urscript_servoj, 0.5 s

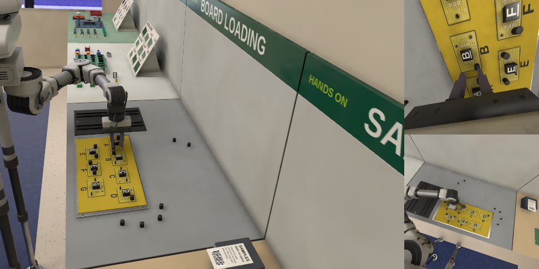R joints -61 90 85 137 86 93 14, 566 -45 909, 0 0 -100, -100 0 0, 27. Torso joints 626. Base. Camera 439 -1419 1729, 30 82 -48, 95 -29 9
servoj([-1.0573, 1.5795, 1.4920, 2.3885, 1.5059, 1.6184, 0.2369])
rq_move(193)
set_torso([0.626])
set_base([0.000, 0.000, 0.0000])

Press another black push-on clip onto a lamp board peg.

servoj([-0.9931, 1.5894, 1.4839, 2.0377, 1.5134, 1.6407, 0.5226])
set_torso([0.625])
